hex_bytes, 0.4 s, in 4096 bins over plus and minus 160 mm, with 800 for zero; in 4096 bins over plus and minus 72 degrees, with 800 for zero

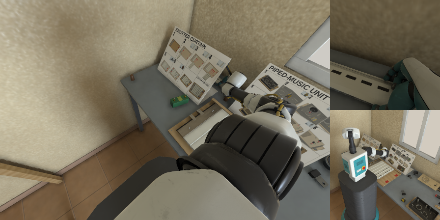R 404 640 674, -30 86 40, 80 0 60, 36, tips 16 9 124, 16 76 125, 6 43 72, -10 40 64, -21 39 58. Base. Head -42 54. Camera 1434, 2 83 56, 100 -2 0

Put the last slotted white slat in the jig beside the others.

86D82E735800800800C748048237F17F97E67FA8018017C98027FE7C68018017DA800800800800800
